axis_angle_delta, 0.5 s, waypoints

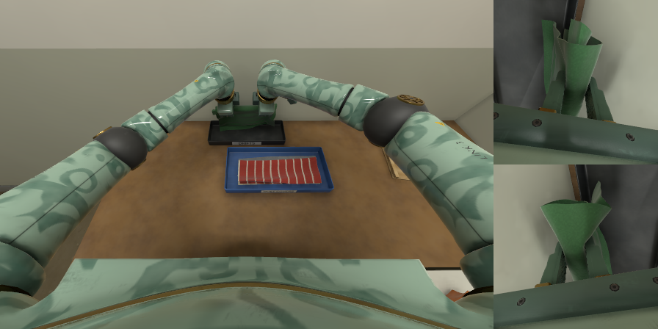R 673 -60 106, 48 4 -88, -88 -2 -48, 25. L 672 67 105, 48 -5 -88, 88 0 48, 27. Base. Head 0 58. Camera 142 0 545, 53 0 -85, 0 -100 0

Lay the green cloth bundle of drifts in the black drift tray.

right position: -1.4 -0.1 -1.7; rotation: -0.12 0.98 0.16 1.6; gripper: 1.6
left position: -1.4 0.0 -1.5; rotation: 0.01 1.00 0.08 1.0; gripper: 1.8
base: 0.0 0.0 0.0
head: 0.1 0.0
